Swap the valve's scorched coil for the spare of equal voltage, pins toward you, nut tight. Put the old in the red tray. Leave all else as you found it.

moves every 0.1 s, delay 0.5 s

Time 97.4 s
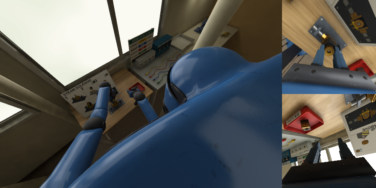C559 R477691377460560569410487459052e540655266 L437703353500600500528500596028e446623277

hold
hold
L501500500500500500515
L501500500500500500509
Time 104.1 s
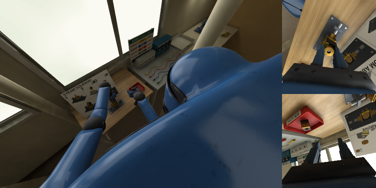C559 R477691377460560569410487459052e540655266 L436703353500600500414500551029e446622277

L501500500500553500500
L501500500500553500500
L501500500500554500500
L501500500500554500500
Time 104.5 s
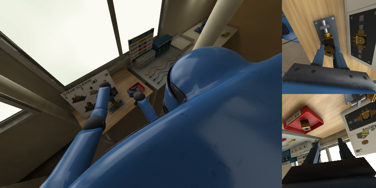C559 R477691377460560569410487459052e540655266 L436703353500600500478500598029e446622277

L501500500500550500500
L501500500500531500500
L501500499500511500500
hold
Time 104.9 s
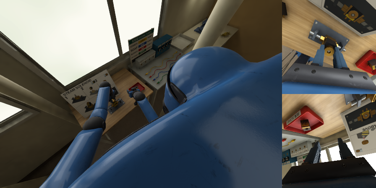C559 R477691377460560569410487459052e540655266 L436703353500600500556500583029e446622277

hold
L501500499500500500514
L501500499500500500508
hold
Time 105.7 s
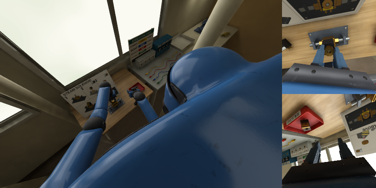C559 R477691376460560569410487459052e540655266 L436703353500600500593500538029e446623276

L500500500500477500500
L500499500500457500500
L500499500500448500500
L500499500500447500500
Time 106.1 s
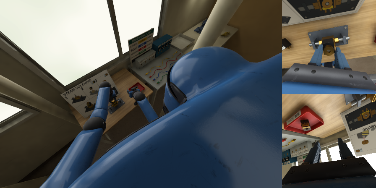C559 R477691377460560569410487459052e540655266 L437703353500600500592500538037e446623276

L500500500500447500500
L500500500500446500500
L500500500500446500500
L500499500500446500500
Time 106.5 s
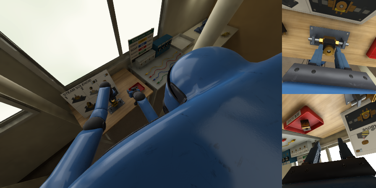C559 R477691376460560569410487459052e540655266 L437703353500600500567500574037e446623277

L500499500500447500500
L500500500500447500500
L500500500500446500500
L500499500500446500500
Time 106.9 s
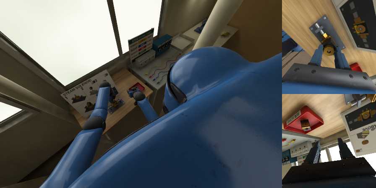C559 R477691376460560569410487459052e540655266 L436703353500600500493500600037e446622277

L500499500500447500500
L500500499500447500500
L500500499500447500500
L500500500500446500500
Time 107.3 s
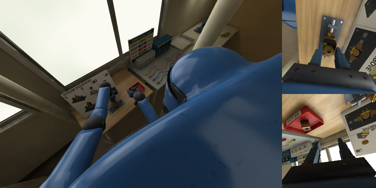C559 R477691377460560569410487459052e540655266 L436703353500600500423500563037e446622277

L500500500500446500500
L500499500501447500500
L500499500501447500500
L500500500500446500500
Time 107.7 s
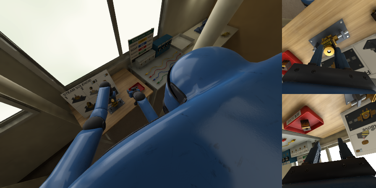C559 R477691376460560569410487459052e540655266 L436703353500600500401500487037e446622277

L501500500500446500500
L501500500500447500500
L500500499500447500500
L500500500500447500500
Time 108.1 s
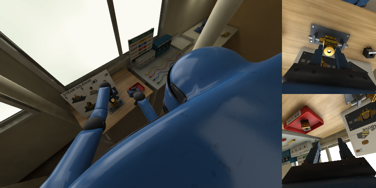C559 R477691376460560569410487459052e540655266 L436703353500600500441500419037e446622276

L500500500500446500500
L500499500501450500500
L500499500501469500500
L500500499500489500500
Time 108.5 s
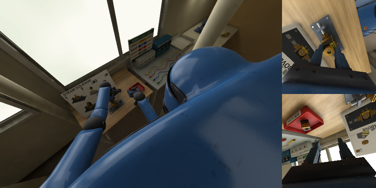C559 R477691376460560569410487459052e540655266 L437703353500600500518500402037e446622277

hold
L500500500
hold
hold
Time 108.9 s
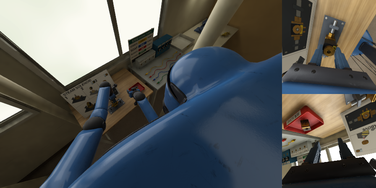C559 R477691376460560569410487459052e540655266 L437703353500600500580500440037e446622277

L500499500500500500463
hold
hold
hold
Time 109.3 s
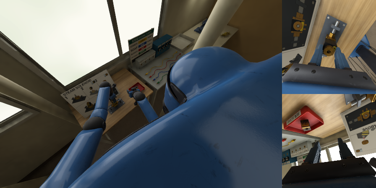C559 R477691376460560569410487459052e540655266 L437703353500600500583500444037e446622277

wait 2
L500500499500504500500
L500500499500523500500
L500500500500543500500
L500500500500552500500
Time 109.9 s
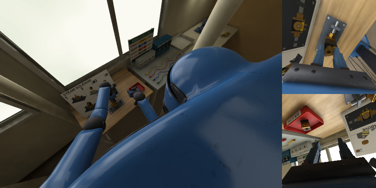C559 R477691376460560569410487459052e540655266 L437703353500600500583500444028e446622277

L500500500500553500500
L500500500500553500500
L500500500500553500500
L500500500500554500500
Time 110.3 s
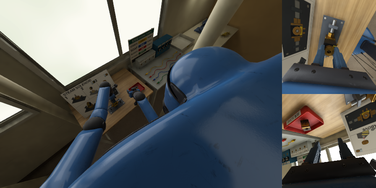C559 R477691376460560569410487459052e540655266 L436703353500600500567500425027e446623276

L500500500500554500500
L500500500500553500500
L500500500500553500500
L500500500500553500500
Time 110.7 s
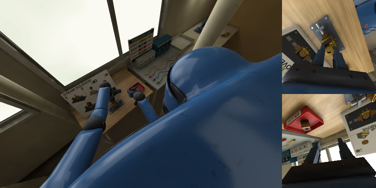C559 R477691377460560569410487459052e540655266 L436703353500600500493500400027e446623277

L500500500500554501500
L500500500500554501500
L501500500500554500500
L501500500500553501500
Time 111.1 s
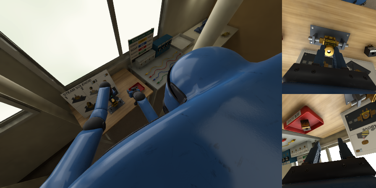C559 R477691377460560569410487459052e540655266 L436703353500600500423500437027e446623277

L501500500500554501500
L501500500500554500500
L501500500500553500500
L501500500500554500500
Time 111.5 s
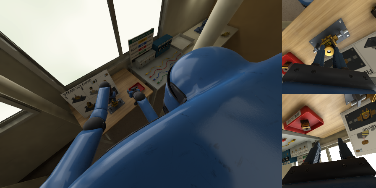C559 R477691377460560569410487459052e540655266 L436703353500600500401500513027e446623276

L501500500500554500500
L501500500500554500500
L501500500500553500500
L501500500500553500500
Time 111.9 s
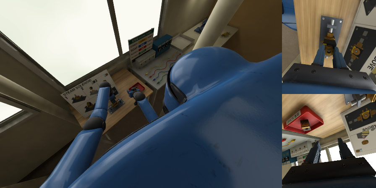C559 R477691377460560569410487459052e540655266 L437703353500600500441500581027e446622277

L501500500500553500500
L501500500500554500500
L501500500500550500500
L501500500500531500500
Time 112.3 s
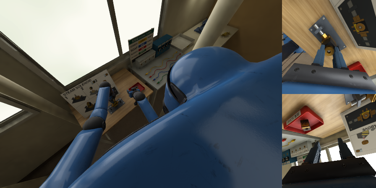C559 R477691377460560569410487459052e540655266 L436703353500600500519500598027e446622277

hold
L501500500500502500500
hold
hold
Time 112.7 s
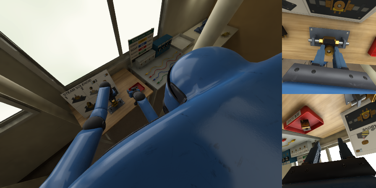C559 R477691377460560569410487459052e540655266 L436703353500600500584500555027e446622277

L501500500500499500515
L501500500500499500510
hold
hold
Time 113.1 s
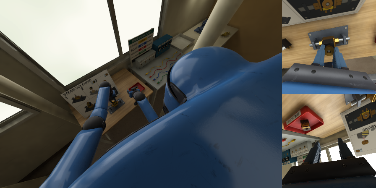C559 R477691377460560569410487459052e540655266 L437703353500600500593500538027e446622277

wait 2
L499500500500496500500
L499500500500477500500
L500499499500457500500
L500499499500448500500
L500500500500447500500
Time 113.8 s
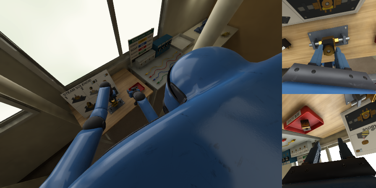C559 R477691376460560569410487459052e540655266 L437703353500600500592500538037e446622277

L500500500500447500500
L500499500500446500500
L500500500500446500500
L500500500500447500500
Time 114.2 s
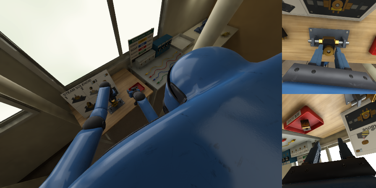C559 R477691376460560569410487459052e540655266 L437703353500600500574500567037e446622277

L500499500500447500500
L500499499500447500500
L500500499500447500500
L500500500500446500500
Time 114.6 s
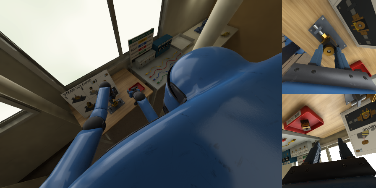C559 R477691376460560569410487459052e540655266 L436703353500600500503500600037e446622277

L500500500500446500500
L500500500500446500500
L500500500500447500500
L500500500500447500500
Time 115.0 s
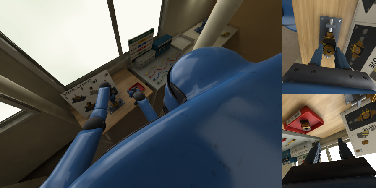C559 R477691376460560569410487459052e540655266 L436703353500600500430500571037e446622277

L501500499500447500500
L501499500500447500500
L500499500500446500500
L500499500500446500500
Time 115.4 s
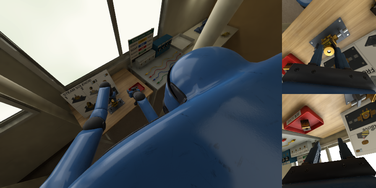C559 R477691376460560569410487459052e540655266 L436703353500600500400500497037e446622277

L500500500501447500500
L500500500501447500500
L500500499500447500500
L500500500500446500500
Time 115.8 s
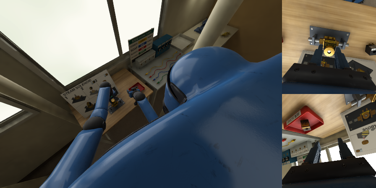C559 R477691376460560569410487459052e540655266 L437703353500600500433500426037e446622277

L500500500500446500500
L500499500500450500500
L500499500500469500500
hold
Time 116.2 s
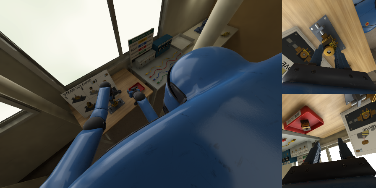C559 R477691376460560569410487459052e540655266 L437703353500600500508500400037e446622277

hold
hold
L500500500501500500463
hold
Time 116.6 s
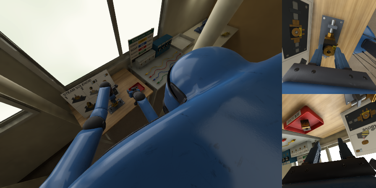C559 R477691376460560569410487459052e540655266 L437703353500600500577500436037e446622277

L500500499500500500500
hold
hold
hold
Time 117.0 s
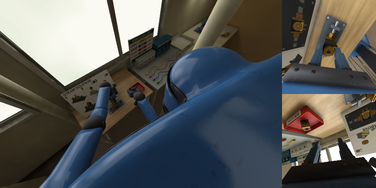C559 R477691376460560569410487459052e540655266 L437703353500600500582500443037e446622277

L500500499500512500500
L500500499500534500500
L500500500499549500500
L500500500499553500500
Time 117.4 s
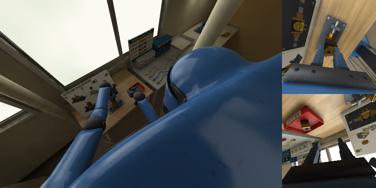C559 R477691376460560569410487459052e540655266 L437703353500600500583500443029e446623277

L500500500500554500500
L500500500500554500500
L500500500500554500500
L500500500500554500500
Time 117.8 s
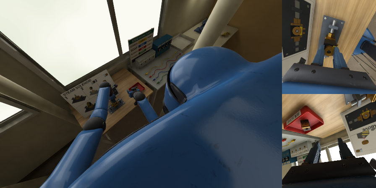C559 R477691376460560569410487459052e540655266 L437703353500600500567500426028e446623276

L500500500500554500500
L500500500500554500500
L500500500500554500500
L500500501500554500500
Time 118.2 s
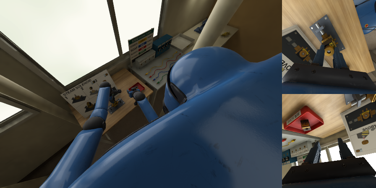C559 R477691376460560569410487459052e540655266 L437703353500600500492500400028e446622277

L500500501500554500500
L500500501500553500500
L500500501500553500500
L501500501500554500500
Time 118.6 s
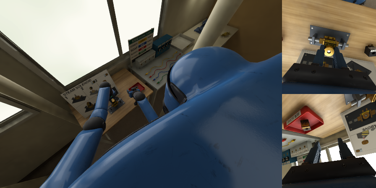C559 R477691377460560569410487459052e540655266 L437703353500600500421500438028e446623277

L501500501500554500500
L501500501500554500500
L501500501500554500500
L501500500500554500500
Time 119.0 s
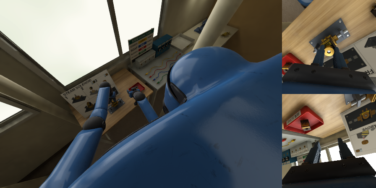C559 R477691377460560569410487459052e540655267 L436703353500600500401500515028e446622277

L501500500500554500500
L501500500500554500500
L501500500500544500500
L500500500500522500500
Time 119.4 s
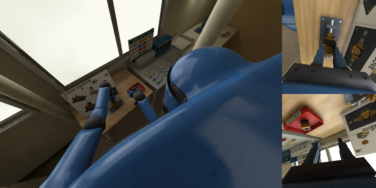C559 R477691377460560569410487459052e540655267 L436703353500600500443500582028e446622277

hold
hold
hold
hold
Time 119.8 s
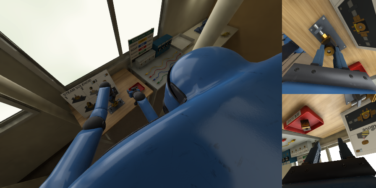C559 R477691376460560569410487459052e540655266 L436703353500600500519500598030e446622277

L500499501500521500500
L500499501500543500500
L500499500500551500500
L501499500500550500500
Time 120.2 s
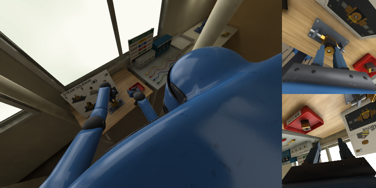C559 R477691377460560569410487459052e540655266 L437703353500600500538500592028e446622277

L501500500500532500500
L501500500501513500500
hold
hold
